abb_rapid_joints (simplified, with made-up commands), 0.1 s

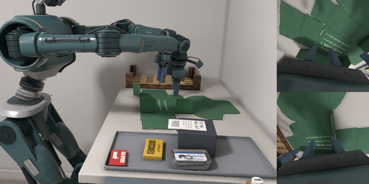R joints 93 10 -98 49 -68 77 -147, 601 -26 102, -2 31 -95, 5 -95 -31, 54. L joints 96 26 -98 70 -73 88 -117, 541 135 105, -13 -11 -99, 36 -93 5, 41. Torso joints 384. Base. Camera 519 -1150 410, -6 96 -28, 100 7 2
T_ROB_R: MoveAbsJ [93.4,9.7,-97.8,48.8,-67.6,76.8,-146.9], v10, fine, tool0;
T_ROB_R: g_MoveTo 53.9;
T_ROB_L: MoveAbsJ [96.1,26.1,-98.4,69.8,-73.2,87.8,-116.7], v10, fine, tool0;
T_ROB_L: g_MoveTo 40.5;
Set_torso [383.5];
Set_base [0.0,0.0,0.0];

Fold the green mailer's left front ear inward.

T_ROB_R: MoveAbsJ [95.9,10.3,-101.2,57.7,-70.9,77.3,-138.3], v400, fine, tool0;
T_ROB_R: g_MoveTo 64.9;
T_ROB_L: MoveAbsJ [98.1,38.0,-98.0,85.9,-73.9,82.0,-95.6], v800, fine, tool0;
T_ROB_L: g_MoveTo 38.0;
